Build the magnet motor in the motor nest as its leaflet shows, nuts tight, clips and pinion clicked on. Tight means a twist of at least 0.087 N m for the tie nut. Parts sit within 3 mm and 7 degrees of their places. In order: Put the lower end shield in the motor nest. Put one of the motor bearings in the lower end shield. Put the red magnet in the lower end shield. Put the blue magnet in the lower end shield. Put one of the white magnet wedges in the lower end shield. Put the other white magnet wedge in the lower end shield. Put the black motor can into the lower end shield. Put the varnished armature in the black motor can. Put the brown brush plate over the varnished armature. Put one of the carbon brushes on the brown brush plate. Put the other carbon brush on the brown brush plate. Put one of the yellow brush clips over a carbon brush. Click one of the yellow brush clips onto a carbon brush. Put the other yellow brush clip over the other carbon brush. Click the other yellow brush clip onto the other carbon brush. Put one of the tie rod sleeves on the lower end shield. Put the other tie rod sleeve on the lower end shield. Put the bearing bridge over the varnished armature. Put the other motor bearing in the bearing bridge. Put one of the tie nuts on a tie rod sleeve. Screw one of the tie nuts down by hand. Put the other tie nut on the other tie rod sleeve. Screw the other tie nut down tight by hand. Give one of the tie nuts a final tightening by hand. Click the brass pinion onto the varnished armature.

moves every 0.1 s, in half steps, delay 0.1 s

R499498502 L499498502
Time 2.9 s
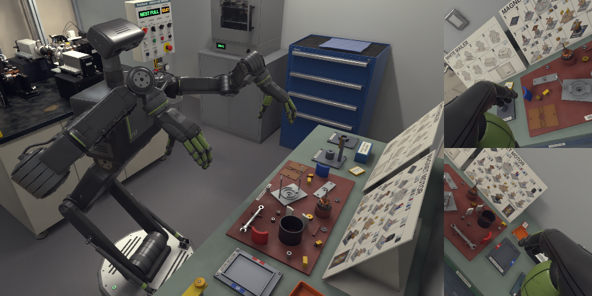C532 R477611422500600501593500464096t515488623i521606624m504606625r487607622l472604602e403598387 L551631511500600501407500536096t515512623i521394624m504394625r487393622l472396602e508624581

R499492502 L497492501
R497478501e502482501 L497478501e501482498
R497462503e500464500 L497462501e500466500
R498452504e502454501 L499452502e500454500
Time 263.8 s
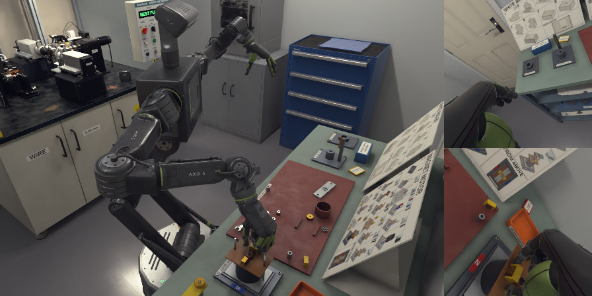C532 R523666393478596485584511446019t515522624i516568625m506544568r490541559l478541554e438609398 L544616594499600500401499515096t515512623i521394624m504394625r487393622l472396602e495604660

R498490499m500500502l500500503
R498478499i499505500m500500502r500500502l500500502
R500464500i500497500m500499504r500500502
R502460501i500495500r500500502
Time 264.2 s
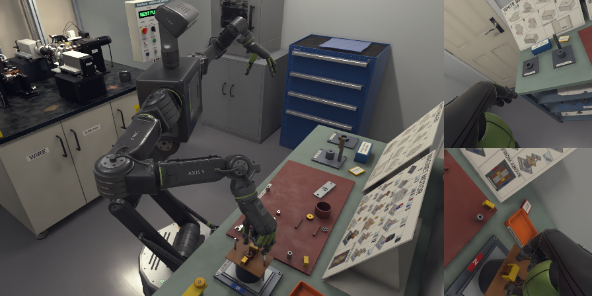C532 R523663393478596485584511446023t515523624i514577625m506544571r490540563l478540558e438609398 L544616594499600500401499515096t515512623i521394624m504394625r487393622l472396602e495604660

R499474502m500500502r500500502l500500501
Ri500497500m500500501r500500502
Rr500500502
hold
R500498500501500498500t500504500i500493500
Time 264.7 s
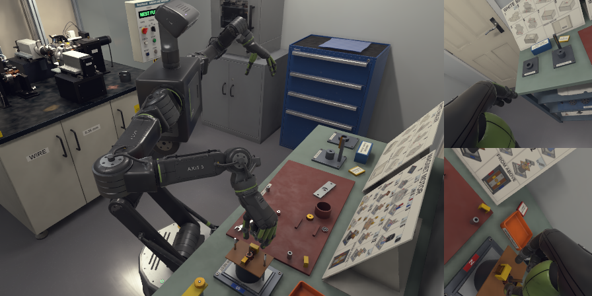C532 R523659393478596485584511446020t515523624i515572626m506543574r490540565l478540559e438609398 L544616594499600500401499515096t515512623i521394624m504394625r487393622l472396602e495604660

R498498499507502488500
R494500498514502476500t500504500i500493500
R492500499516502472500t500504500i501493500
R492500499513502473500t500504500i501493500
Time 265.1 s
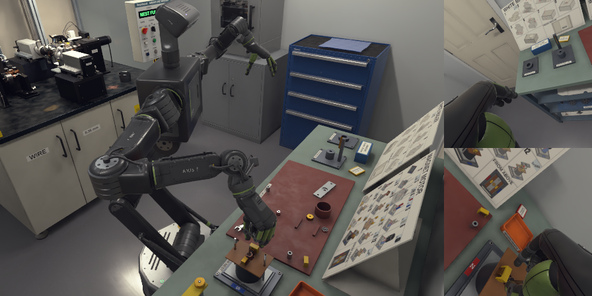C532 R523659393486599490584506446013t515526624i515565626m506543574r490540566l478540559e433611399 L545616594499600500401499515096t515512623i521394624m504394625r487393622l472396602e495604660

R496500498509500484500t500504500i501493499
R498500499502500494500t500504500i501493500
R500504500t500504500i501494500
R499510502t500504500i501495500
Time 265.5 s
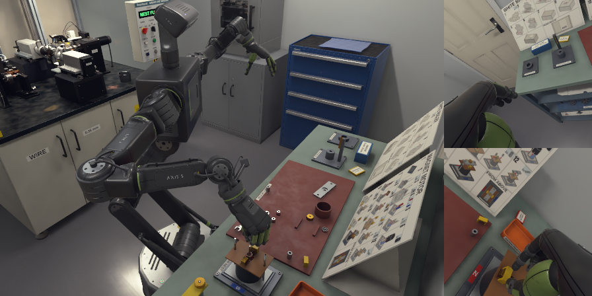C532 R522659392499600496584499446004t515531624i516557626m506543574r490540566l478540559e426615402 L544616594499600500401499515096t515512623i521394624m504394625r487393622l472396602e495604660

R500510500t500504500i500495499
R500510500t500504500e502508501
R500510500t500505500
R497514501t500503500
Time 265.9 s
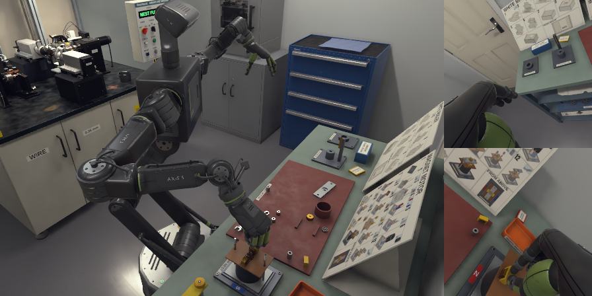C532 R523661392499600496584499446000t515536624i517551625m506543574r490540566l478540559e426615402 L544616594499600500401499515096t515512623i521394624m504394625r487393622l472396602e495604660

R497518501t501507498i501493498m500500499r500500499
R496520500t501508497i501492497m500500498r500500498l501500498
Rt502509497i502490497m500500497r500500497
Rt502511496i502490496m500500497r500500497l501500497
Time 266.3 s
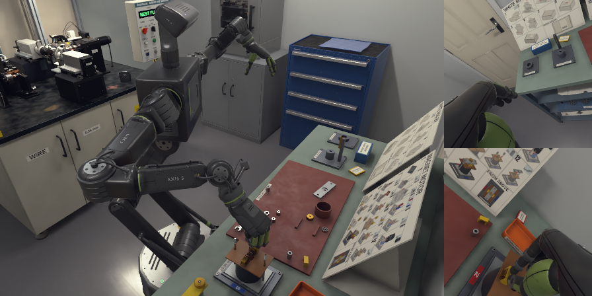C532 R523662393500600495584498446000t515536625i517550625m506543573r490540565l478540559e426616402 L544616594499600500401499515096t515512623i521394624m504394625r487393622l472396602e495604660

R496518498503500503500
Rt502513495i502489495m500500497r500500497l500500498
hold
Rt502515495i502489495m500500497r500501498l500501498
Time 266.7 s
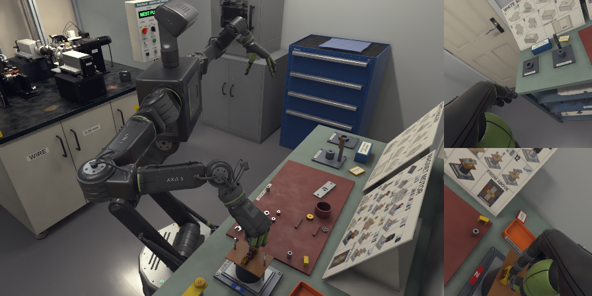C532 R523662393500600496584498446000t515536624i518547624m506543570r490540562l479540556e426616402 L544616594499600500401499515096t515512623i521394624m504394625r487393622l472396602e495604660

Rt502516495i502488495r500501498l500501498
Rt501517494i500488494m500501498l500501498
R498516499t503518494i500488494m500501498r500501498l500501498
Rt504519493i502488494m500501498
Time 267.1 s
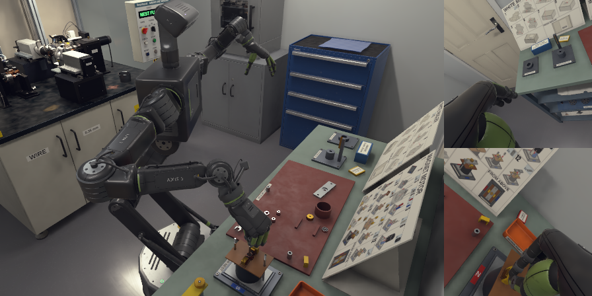C532 R523662393500600496584498446000t513536624i518544623m506544567r490541559l478541554e426616402 L544616594499600500401499515096t515512623i521394624m504394625r487393622l472396602e495604660

Rt505521492i503487493m500501498r499501498
R497518497i503486493l500500499
R497522497t504521492m500500498r500501498
Rr500501499
Rm500500499
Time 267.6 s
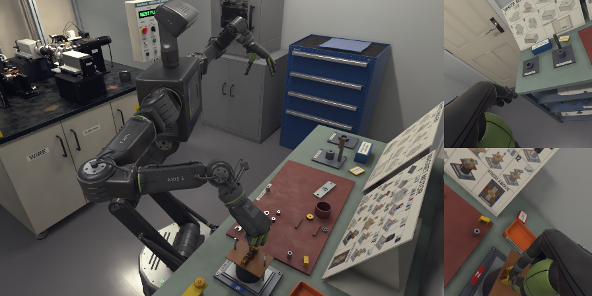C532 R523662393500600496584498446000t513536624i518544623m506545564r490542557l478541552e426616402 L544616594499600500401499515096t515512623i521394624m504394625r487393622l472396602e495604660

R497516497
R497510497
R497502497
R497494497
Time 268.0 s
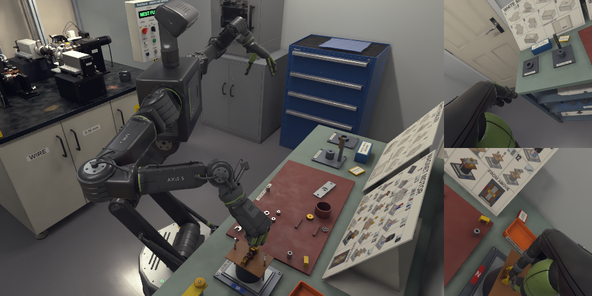C532 R523662393499600497584499446000t513537624i518544623m506545563r490543556l478541551e426616402 L544616594499600500401499515096t515512623i521394624m504394625r487393622l472396602e495604660

R496488498
R498484499t505519493i503486493
R499484502495500502500t504513495i501493496m500500502r500500501l500500501
R500488504489500506500t503499499i499509501m500499506r500497503l501499504
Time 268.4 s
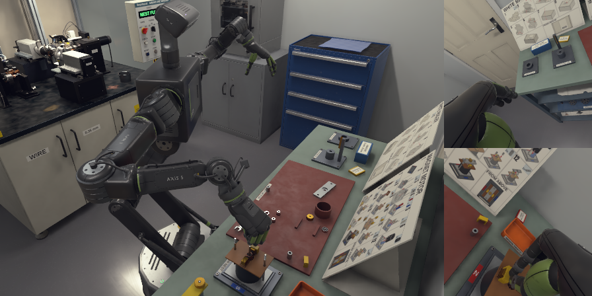C532 R522660392498600496584499446000t512538624i518545624m506545563r490543556l478541551e426616402 L544616593499600500401499515096t515512623i521394624m504394625r487393622l472396602e495604660

R500492506487500510500t503487501i498522502m500497509r500498506l501498506
R500492504487500510500t502484501i498523501m500499509l500499503
R501494503491500505500m500500505r500500503l500500502
R502498501495500502500r500500502l500500502
